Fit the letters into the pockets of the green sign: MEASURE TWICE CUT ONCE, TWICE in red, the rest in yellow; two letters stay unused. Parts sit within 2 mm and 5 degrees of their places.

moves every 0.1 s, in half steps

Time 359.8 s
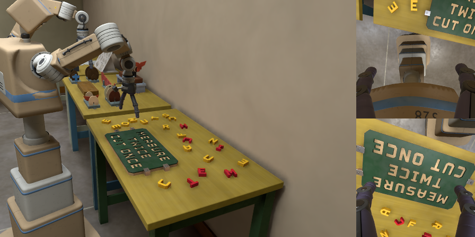C520 R447618584500600500433500574126t500426646i500574647e436526535 L381572634500600500567500426126t500575646i500426647e320501650

R496496500 L496498500
B500498502
B499493505
R498498499 B498485511
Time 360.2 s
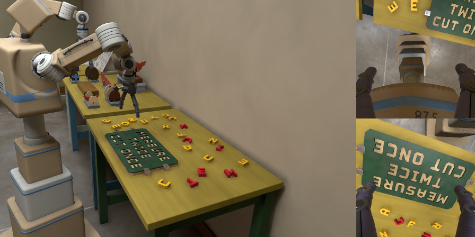C520 R448618584500600500432500573126t500426646i500574647e437526535 L382573633500600500568500426126t500575646i500426647e320501648

B498478517
B497471523
B497464527
B496457532
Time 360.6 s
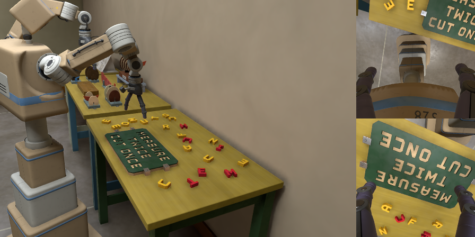C520 R457618583500600500427500568126t500426646i500574647e448526533 L387572627500600500573500431126t500575646i500426647e324501639

B496452536
B496448540
B496444543
B496441545
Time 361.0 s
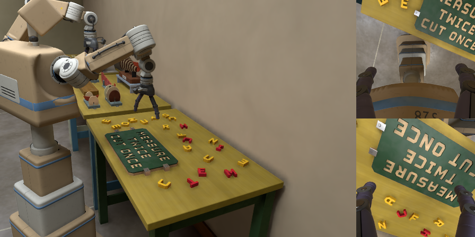C520 R471618581500600500420500559126t500426646i500574647e467526531 L397573617500600500580500440126t500575646i500426647e333501622

B496439546
B495439546
B495439547
B496439546
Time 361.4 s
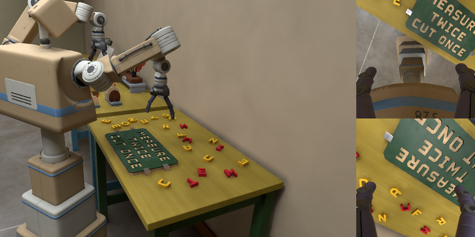C520 R488618582500600500412500548126t500426646i500574647e491526532 L409572606500600500588500452126t500575646i500426647e345501604

B496442544
B496446541
B496449539
B496455535
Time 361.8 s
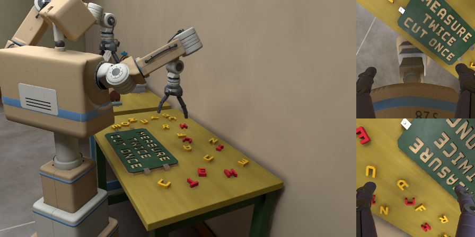C520 R503618584500600500407500537126t500426646i500574647e512526535 L422573600500600500593500463126t500575646i500426647e358501589

B496459531
B497466526
B498473521
B498480516
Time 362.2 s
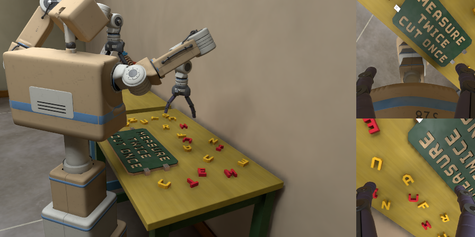C520 R511618586500600500405500530126t500426646i500574647e525526539 L429572596500600500595500469126t500575646i500426647e367501580

B498486510
hold
R497496497
hold
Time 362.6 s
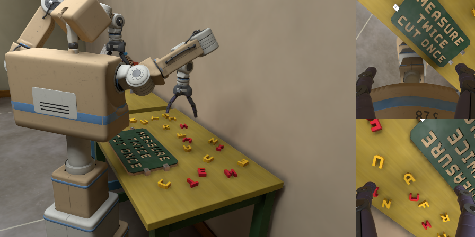C520 R512618587500600500404500529126t500426646i500574647e528526539 L430572595500600500596500471126t500575646i500426647e369501578

hold
hold
hold
hold
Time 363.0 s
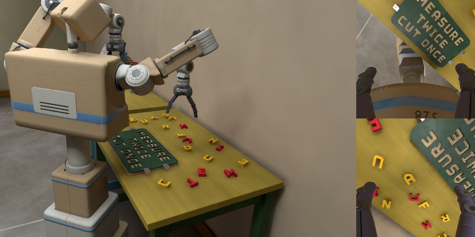C520 R513618586500600500404500529126t500426646i500574647e528526539 L431573595500600500596500471126t500575646i500426647e370501577

hold
hold
R499496497
R509494499503502499500
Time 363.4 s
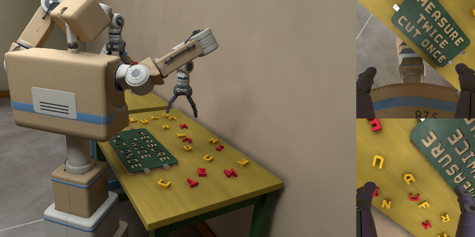C520 R513618586500600500404500529126t500426646i500574647e528526539 L430572595500600500596500471126t500575646i500426647e370501577

R524488498505506498500
R543482499508510495500
R562478496513514494500e511498459
R576474491515518493500e514500447
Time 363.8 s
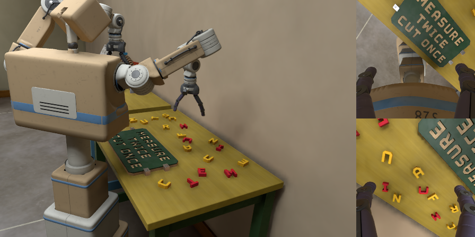C520 R524615587503600507407500537126t500426646i500574647e530526533 L431573595500600500596500471126t500575646i500426647e370501577

R592470484518522492500e516506435
R599474476518524492500e518516430
R603480466517524494500e520526426
R603490456519524494500e519538422
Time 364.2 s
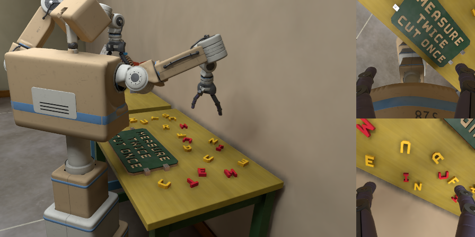C520 R546610582509598519415497552126t500426646i500574647e534530517 L431572595500600500596500471126t500575646i500426647e370501577

R596506451519524496500e518550424
R584526448517522500500e517564432
R565544454514518503500e516576446
R545562466511514506500e516590463
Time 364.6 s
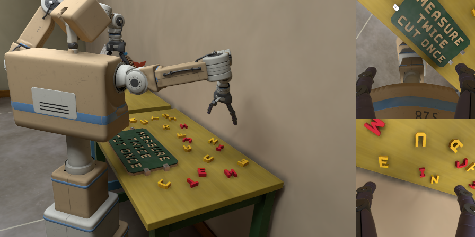C520 R562618572510595530423488563126t500426646i500574647e538543502 L431572595500600500596500471126t500575646i500426647e370501578

R523574483508506507500e514598480
R501582503505498508500e512598502
R480586524505490508500e509596521
R464584544502484507500e504594540
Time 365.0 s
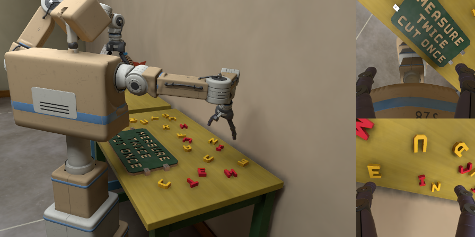C520 R562636575502594534422480560126t500426646i500574647e541563502 L431572595500600500596500471126t500575646i500426647e370501578

R452568563500476504500e502574561
R442556579500470500500e499562575
R441538582500468496500e495548581
R441524587500464494500e491536586
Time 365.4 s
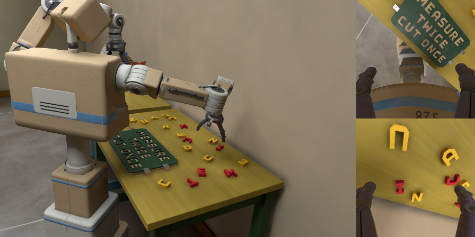C520 R551647592494594533411480541126t500426646i500574647e540576516 L431572595500600500596500471126t500575646i500426647e370501578

R447510583500464489500e489518584
R453498578499466487500e487506585
R461488569498470484500e485498573
R467482558499472485500e486492565
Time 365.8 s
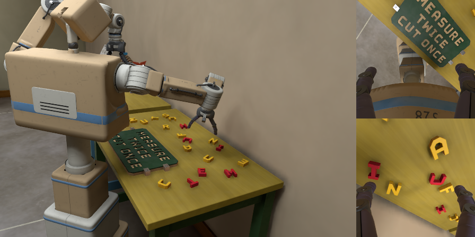C520 R542647607495595530402489519126t500426646i500574647e538578533 L431573595500600500596500471126t500575646i500426647e370501578

R473482548499476485500e486488553
R481482538499482487500e487486544 L497498497
R487484527500488489500
R492488514500492494500
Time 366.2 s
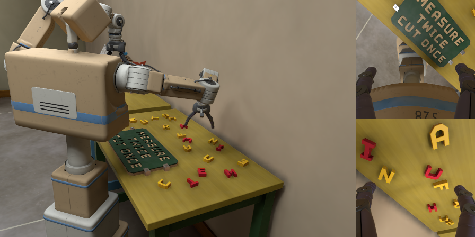C520 R539644615500596530400498506126t500426646i500574647e536576542 L431573595500600500596500471126t500575646i500426647e370501578

hold
hold
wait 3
R495494496
R493492495
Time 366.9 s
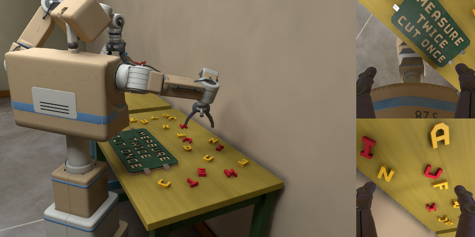C520 R539644615500596530400498506126t500426646i500574647e535576542 L431573595500600500596500471126t500575646i500426647e370501578

hold
hold
R496498499t500501500i500499500 L494498498
R494500498t500512500i500488500 L484498502500496500500
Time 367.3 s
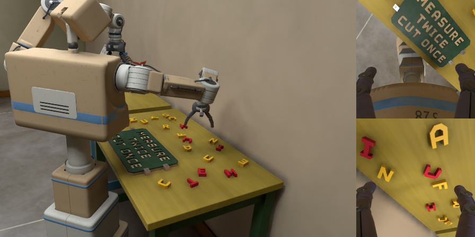C520 R538644615500595530400498506126t500427646i500573647e535576542 L430573595500600500596500471126t500575646i500426647e370501578

R491504495498498499500e499498502 L469498509500490500500
R487512489493494497500t500510499i500489499e498492506 L435498524500478500500
R482522485491488496500t500507499i500490499e497492514 L401498540500464500500
R477526483489486496500t500506500i500489500e496494511 L376498549500456500500
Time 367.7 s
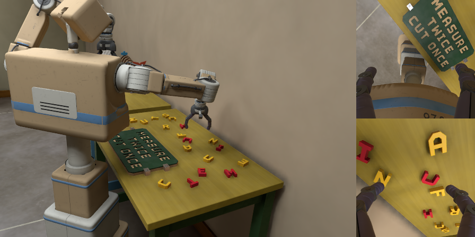C520 R536648613500597525400500500099t500441646i500557646e535575543 L415573602500600500599500490126t500575646i500426647e359498583

R476528480487486495500t500506500i500488500e494496517 L367498552500452500500
R476528478486486497500t500506500i500488500e492496521 L366498549502452501500
R476528478488486498500t500507500i500488500e493496519 L365498551501452503500e398504527
R478524479488486498500t500508500i500488500e493494519 L369496551499452502500e407514525
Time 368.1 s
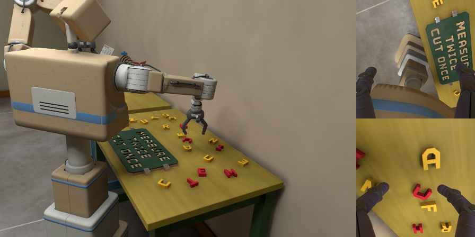C520 R531654609500599516401502490077t500449646i500543647e534574546 L388573613501600500597499524126t500575646i500426647e335497591

R477522481488484498500t500508500i500488500e490494522 L366498554499452502500e408518516
R476520480485484499500t500508500i500495500e487494527 L362498554501450503500
R476516480487486499500t500508500i500495500e489492524 L364498553501452503500
R478520479487486499500t500508500e487496527 L364496553501450503500
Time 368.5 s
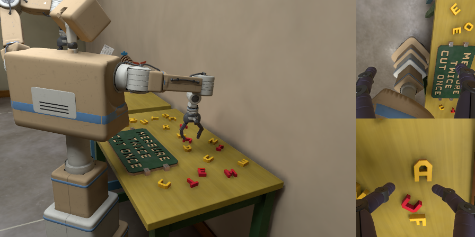C520 R527659605500600507402501479059t500459646i500534647e533572550 L360573625501600499583499556126t500575646i500426647e315501592

R479524481488486498500t500501500i500496500e485504522 L367496552501452503500
R484528485492490499500t500509499i500484497e487512518 L374496550501454503500
R489530489494494500500t500505500i500499500 L387496545501458503500
R494524493 L422498530501472503500
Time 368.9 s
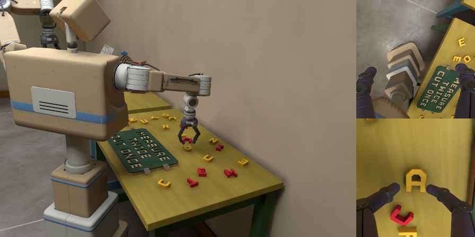C520 R524666602500600500404500472044t500466646i500527646e530574553 L336573634502600499561499579126t500575646i500426647e303504590

R497516497500498500500t500501500i500507501 L453496516501484503500
R500508496t500501500 L481496506
L494496500501498503500
hold
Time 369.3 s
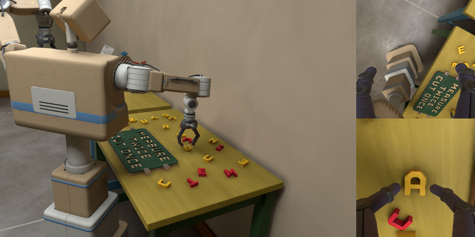C520 R524668602500600501404500472048t500467646i500532646e530575553 L332573636501600500558500581126t500575646i500426647e302505590

R498496499
hold
hold
L500496496
hold
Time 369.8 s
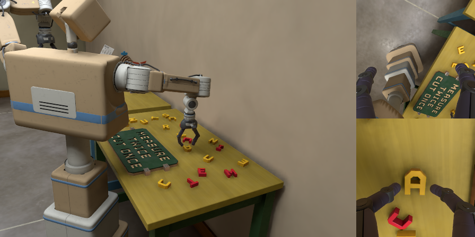C520 R524668602500600501404500472048t500467646i500532646e530575553 L332573636500600500558500581126t500575646i500426647e302505590

L500496496
hold
hold
R501506498
R501516496498500499500
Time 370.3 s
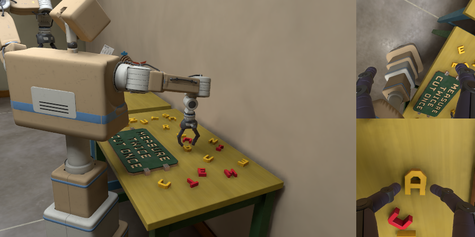C520 R524668602500600501404500472048t500467646i500532646e530575554 L332572636500600500558500581126t500575646i500426647e302505590

R501518496
R499514497
hold
hold
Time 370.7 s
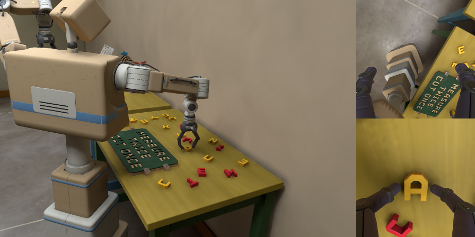C520 R524672602500600500404500472048t500467646i500532646e529577555 L332572636500600500558500581126t500575646i500426647e302505590

R499498497
hold
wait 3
R500496500
hold
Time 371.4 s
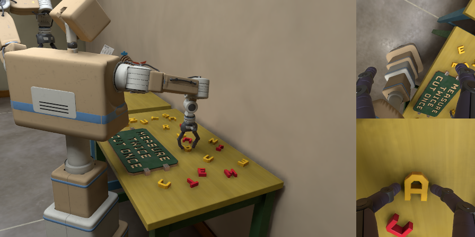C520 R525672602500600500404500472048t500467646i500532646e529577555 L332572636500600500558500581126t500575646i500426647e302505590

hold
hold
R497498497502500501500t500504500i500495500
R497500497
Rt500504500
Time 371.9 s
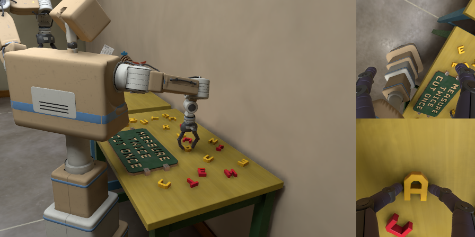C520 R524672602500600500404500472041t500471646i500528646e529577554 L332572636500600500558500581126t500575646i500426647e302505590

Rt500504500i500495500
Rt500504500i500495500
R499494497t500501500i500499500
R499486497t500504499i500493498
R499474497t500509498i500486496
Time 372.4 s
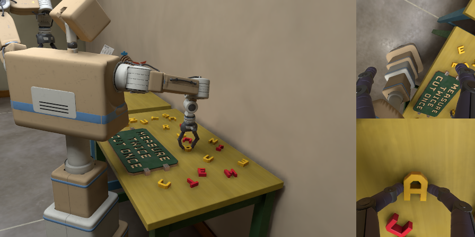C520 R524671602500600500404500472037t500473646i500526647e529577554 L332572636500600500558500581126t500575646i500426647e302505590

R492460499500494500500t500513496i500480493
R480452501500484500500
R458456510500462500500t500514496i500481494e494470521
R432466517500438500500e483470534
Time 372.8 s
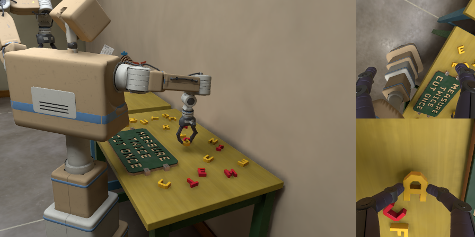C520 R520663603500600501409500459034t500474646i500524646e530572555 L332572636500600500558500581126t500575646i500426647e303505589

R413480520500422500500e471480549
R401490524499412502500
R399498524497408501500
R401498524500408500500
